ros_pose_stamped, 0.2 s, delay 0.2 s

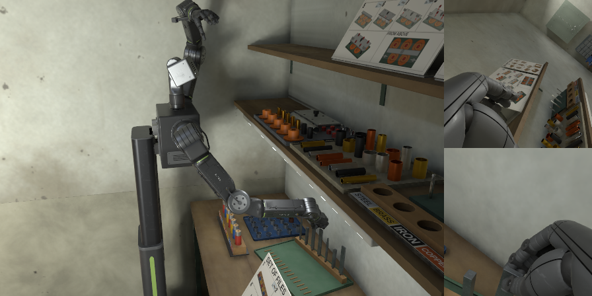R 609 -232 952, -6 41 -91, 98 20 3, 0, tips 14 33 105, 20 46 105, 7 45 106, -8 34 49, -18 34 44. L 182 -84 1789, 30 -53 -80, -18 79 -59, 81, tips 13 10 103, 18 -89 104, 3 -90 105, -11 -90 102, -24 -88 86. Base. Camera -72 -1580 1816, 19 93 -32, 98 -20 -2
right_pose: {position: {x: 0.6089, y: -0.2318, z: 0.9523}, orientation: {x: -0.616, y: -0.759, z: -0.144, w: 0.154}}
right_gripper: {position: 0.0003}
right_thumb: {thumb_x: 0.0136, thumb_y: 0.0328, thumb_z: 0.1048}
right_index: {index_x: 0.0201, index_y: 0.0464, index_z: 0.1053}
right_middle: {middle_x: 0.0071, middle_y: 0.0450, middle_z: 0.1057}
right_ring: {ring_x: -0.0081, ring_y: 0.0338, ring_z: 0.0489}
right_little: {little_x: -0.0181, little_y: 0.0341, little_z: 0.0440}
left_pose: {position: {x: 0.1815, y: -0.0838, z: 1.7888}, orientation: {x: -0.135, y: 0.938, z: -0.298, w: 0.115}}
left_gripper: {position: 0.0806}
left_thumb: {thumb_x: 0.0126, thumb_y: 0.0103, thumb_z: 0.1033}
left_index: {index_x: 0.0177, index_y: -0.0890, index_z: 0.1043}
left_middle: {middle_x: 0.0033, middle_y: -0.0895, middle_z: 0.1053}
left_ring: {ring_x: -0.0105, ring_y: -0.0901, ring_z: 0.1021}
left_little: {little_x: -0.0237, little_y: -0.0879, little_z: 0.0857}
base: {forward: 0.0000, left: 0.0000, turn_left: 0.000}

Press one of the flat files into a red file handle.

right_pose: {position: {x: 0.6076, y: -0.2312, z: 1.0202}, orientation: {x: -0.615, y: -0.759, z: -0.146, w: 0.155}}
right_gripper: {position: 0.0000}
right_thumb: {thumb_x: 0.0149, thumb_y: 0.0517, thumb_z: 0.0969}
right_index: {index_x: 0.0181, index_y: 0.0375, index_z: 0.1014}
right_middle: {middle_x: 0.0043, middle_y: 0.0355, middle_z: 0.1013}
right_ring: {ring_x: -0.0081, ring_y: 0.0348, ring_z: 0.0480}
right_little: {little_x: -0.0178, little_y: 0.0342, little_z: 0.0438}
left_pose: {position: {x: 0.1814, y: -0.0838, z: 1.7889}, orientation: {x: -0.135, y: 0.938, z: -0.298, w: 0.115}}
base: {forward: -0.0001, left: 0.0000, turn_left: 0.000}
